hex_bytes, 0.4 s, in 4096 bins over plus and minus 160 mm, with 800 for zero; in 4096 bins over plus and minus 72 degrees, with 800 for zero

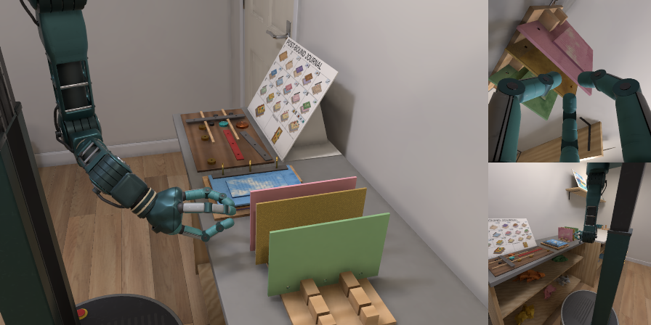R -35 523 718, 99 10 8, 7 -96 26, 24, tips 0 -21 153, 18 10 152, -17 10 152. Base. Camera 630, 0 49 87, 100 0 0

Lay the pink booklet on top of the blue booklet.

71A79D7C17088C5645D53800800800800800800800800800800800800
